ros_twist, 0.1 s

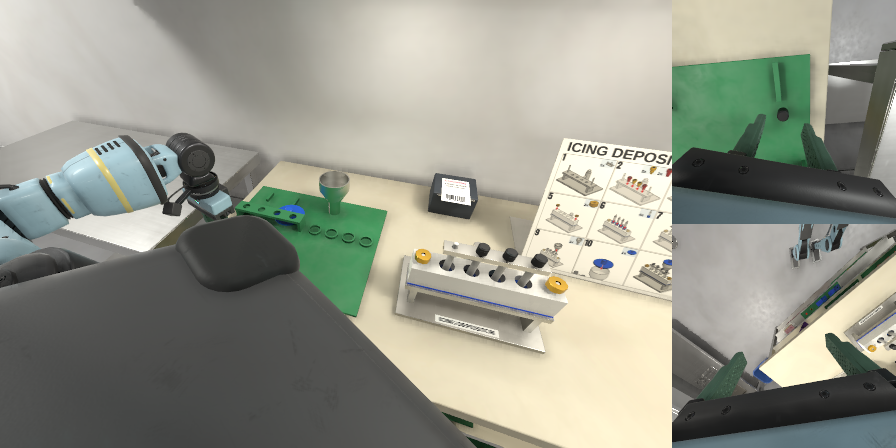R 349 -314 1305, 0 0 -100, 0 100 0, 110. L 222 613 941, 0 0 -100, -21 98 0, 50. Base. Head 48 43. Camera 115 62 1409, 49 55 -68, 75 -67 0

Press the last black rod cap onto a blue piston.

right_twist: {linear: {x: 0.000, y: 0.000, z: 0.000}, angular: {x: 0.00, y: 0.00, z: 0.00}}
right_gripper: {position: 0.110}
left_twist: {linear: {x: 0.000, y: 0.000, z: 0.000}, angular: {x: 0.00, y: 0.00, z: 0.00}}
left_gripper: {position: 0.036}
cmd_vel: {linear: {x: 0.000, y: 0.000}, angular: {z: 0.00}}
head: {pan: 0.00, tilt: 0.00}
